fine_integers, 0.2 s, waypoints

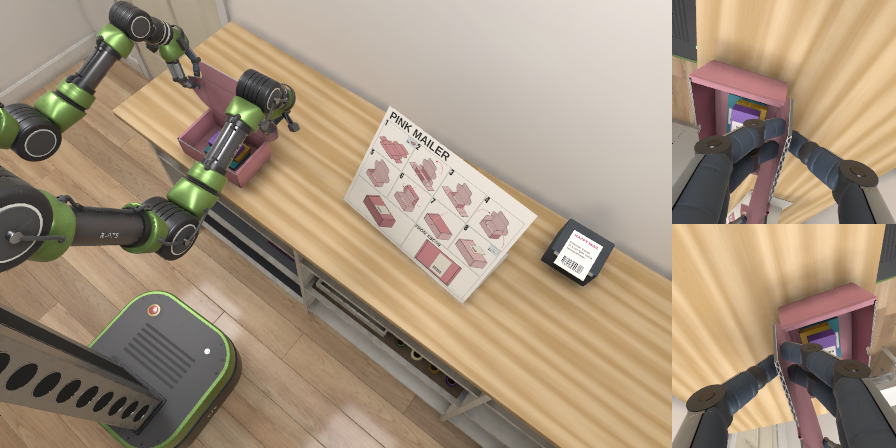R 663 -135 161, 0 33 -94, -97 21 7, 0, tips 0 -9 145, 12 5 146, -12 9 147. L 664 133 161, 1 -32 -95, 98 20 -6, 0, tips 0 7 145, 12 -6 146, -12 -10 146. Base. Camera 104 -732 1117, 38 27 -88, 57 -82 0
66313,-13550,16093,-18083,22777,3828,0,0,-900,14464,1152,467,14586,-1151,870,14657,66416,13269,16099,18268,22608,-3669,0,0,730,14488,1151,-627,14593,-1151,-1000,14628,0,0,0

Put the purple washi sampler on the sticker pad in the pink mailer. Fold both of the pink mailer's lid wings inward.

66035,-13500,16093,-17424,23315,3815,85,0,129,14023,1151,-152,14285,-1152,-42,14295,66137,13319,16099,17467,23323,-3783,0,0,-357,13995,1152,154,14221,-1151,-12,14244,-37,11,-6
